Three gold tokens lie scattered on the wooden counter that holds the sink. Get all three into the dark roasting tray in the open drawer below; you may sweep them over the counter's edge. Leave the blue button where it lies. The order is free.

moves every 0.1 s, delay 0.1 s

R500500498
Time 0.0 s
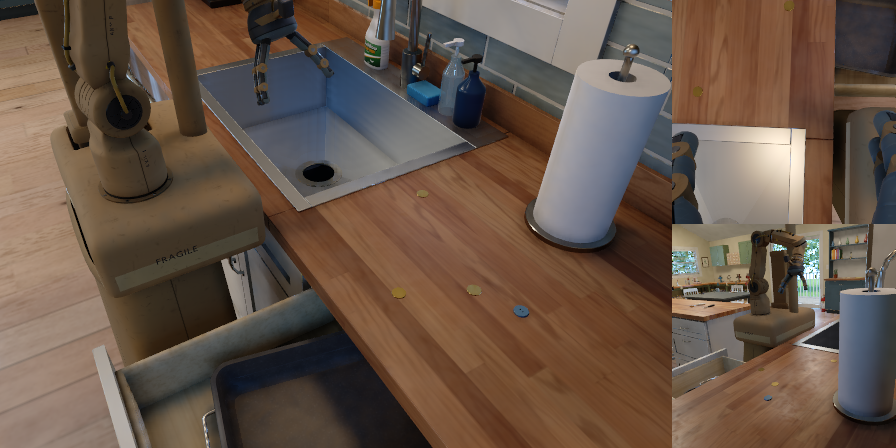C540 R483594451537585462419510443106t500437622i510562623m490562623e421536439

R508502501503498501500
R520504505508495504500
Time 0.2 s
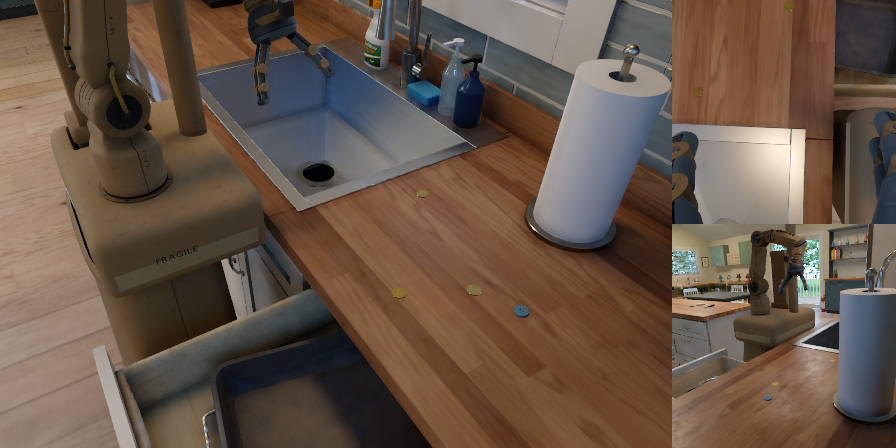C540 R484594452537585464419510442106t500437622i510562623m490562623e422537439

R531510509512493505500
R540517513514492504500
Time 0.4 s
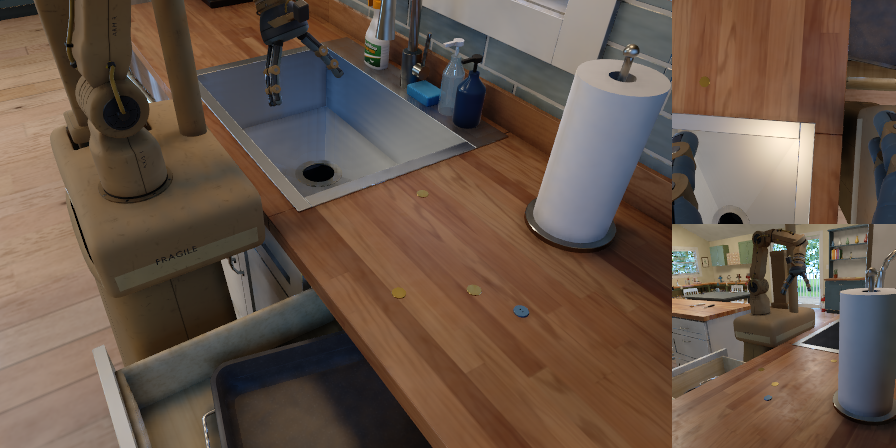C540 R491597454534590473422512439106t500437622i510562623m490562623e427538441

R544521515516491503500
R545523514517491501500
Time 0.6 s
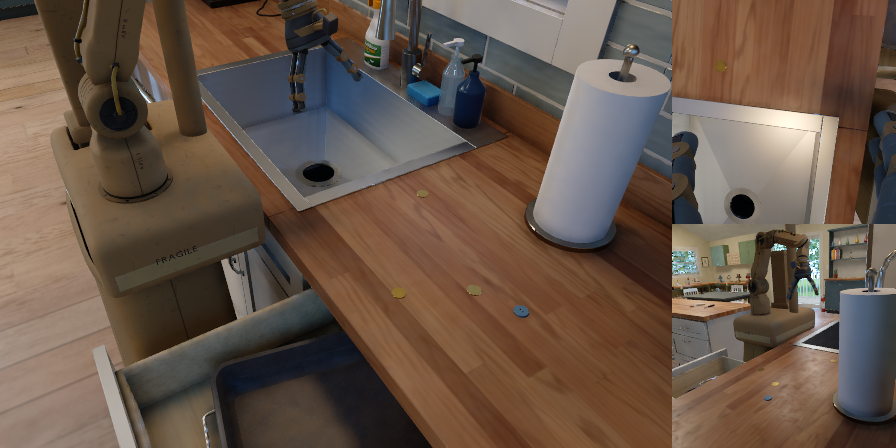C540 R501602458532594486425516436106t500436622i510563623m490563623e435540443

R544524513517491499500
R542526512517491498500
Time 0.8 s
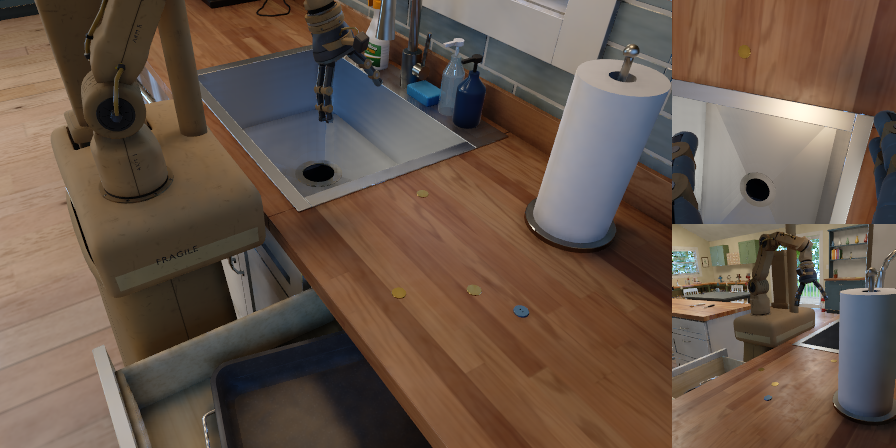C540 R511607462532595500429524433106t500436622i510563623m490563623e443544443

R539527511517492497500
R537527510517493495500
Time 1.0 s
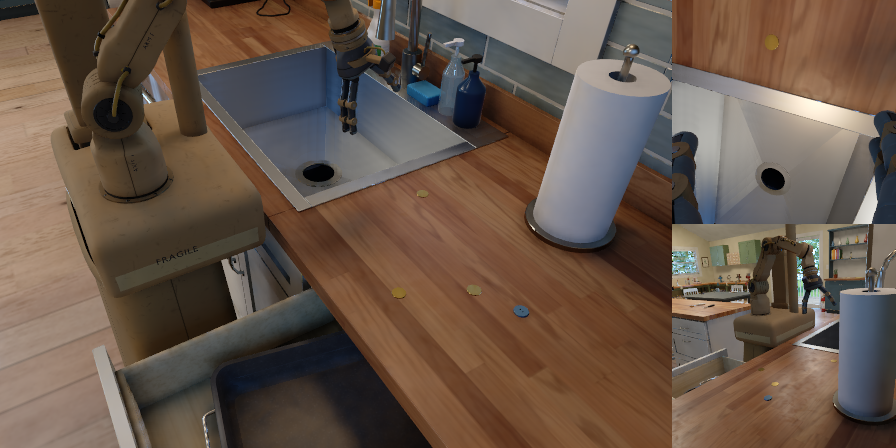C540 R520614465533594513434533433106t500436622i510563623m490563623e450549443

R535527509516494494500
R533528508515495494500
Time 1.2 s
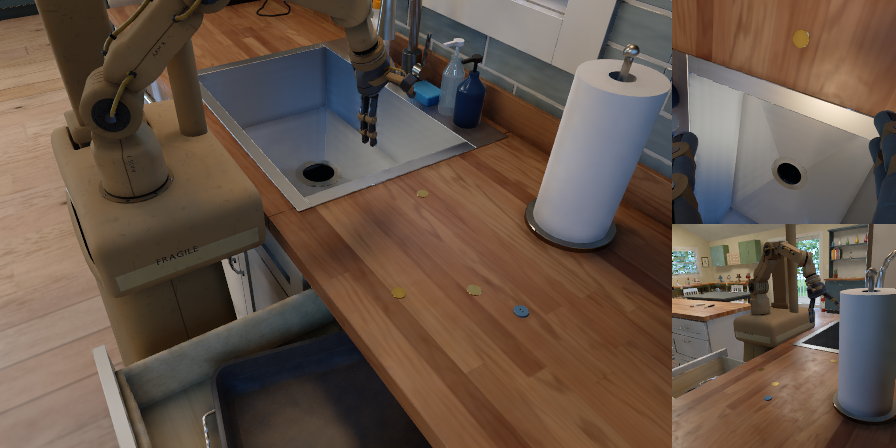C540 R528620467535590526438543434106t500436622i510563623m490563623e457555442

R530529509514495493500
R527529508513496492500
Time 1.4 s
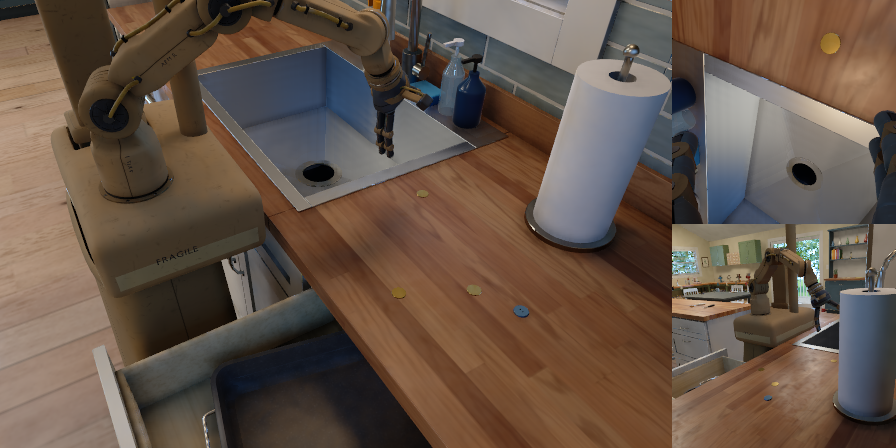C540 R535626470537585537443552437106t500436622i510563623m490563623e463562441

R523526506512497492500
R518522505510498493500
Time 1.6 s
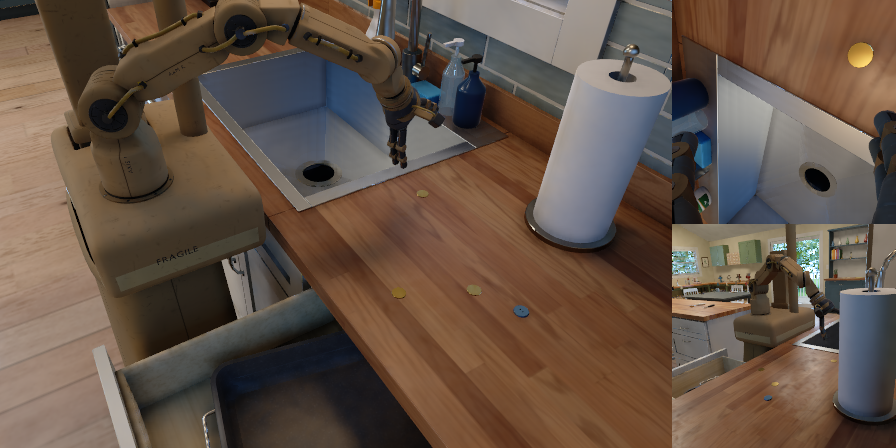C540 R540632472541579545447561441106t500436622i510563623m490563623e467569439

R511514503506499495500
hold
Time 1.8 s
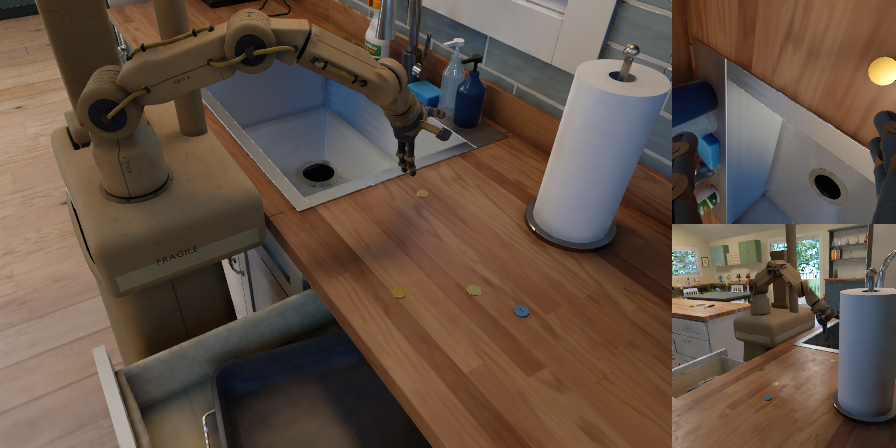C540 R543636473543576549450565443106t500436622i510563623m490563623e468574439

R499501500501500499500
R499500499
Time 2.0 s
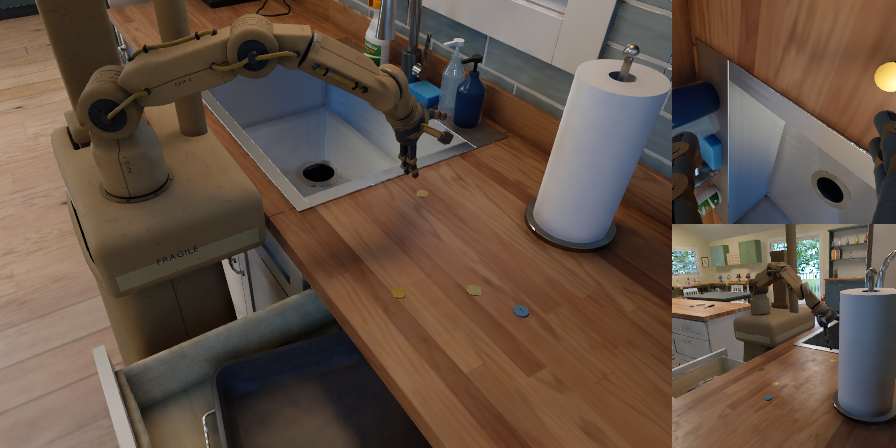C540 R543636473544575550450566444106t500436622i510563623m490563623e469574439

hold
hold
hold
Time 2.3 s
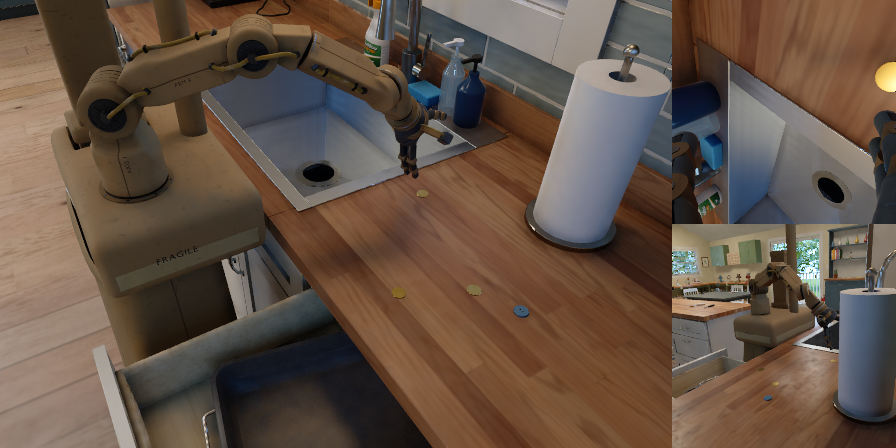C540 R543636473544575550451566444106t500436622i510563623m490563623e469574439

hold
R498499499
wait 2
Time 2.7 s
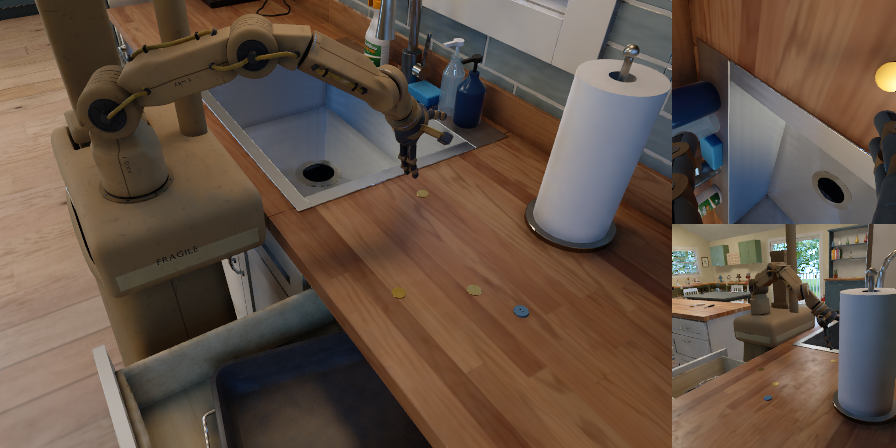C540 R543636473544575550451566444106t500436622i510563623m490563623e468574439

R500500498501500500500
R509503499503501497500
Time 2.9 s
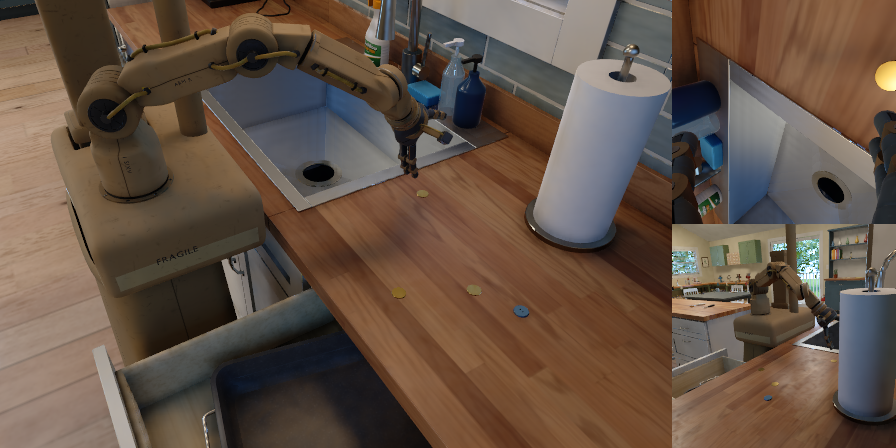C540 R543636473544575550451566444106t500436622i510563623m490563623e469574439

R519506501505502495500
R521512501507503494500
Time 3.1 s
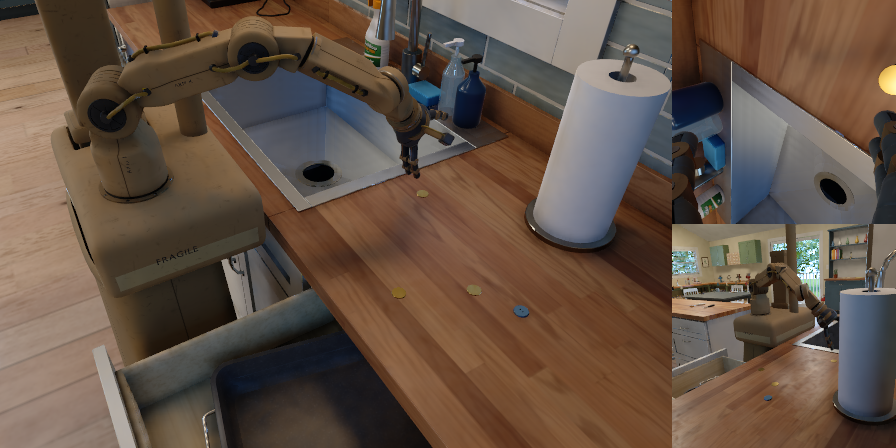C540 R546637473546572551452569446106t500436622i510563623m490563623e470580438

R518516500507503494500
R510514499505501495500
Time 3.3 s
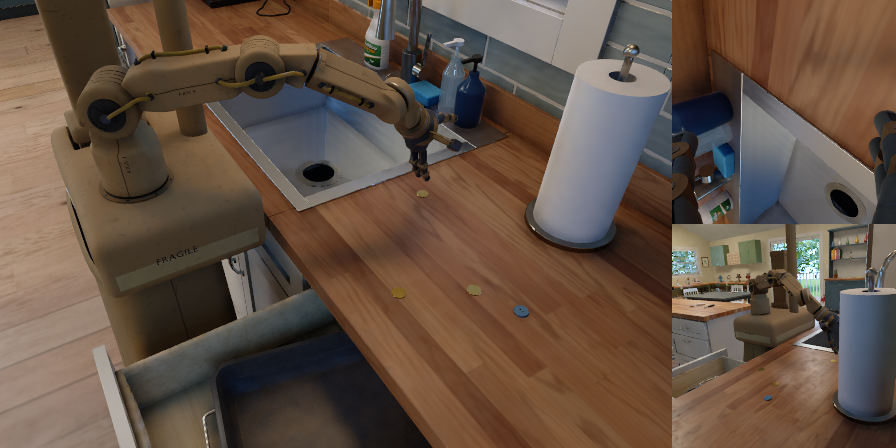C540 R551640474550568554454574451106t500436622i510563623m490563623e472588438

R502510499
R499508499
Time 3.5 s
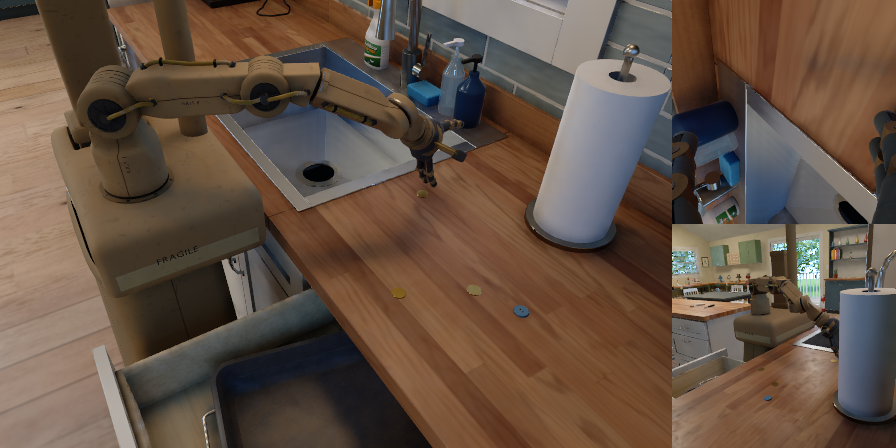C540 R553643474552564556456576453106t500436622i510563623m490563623e472591437

R498508499
R498505499
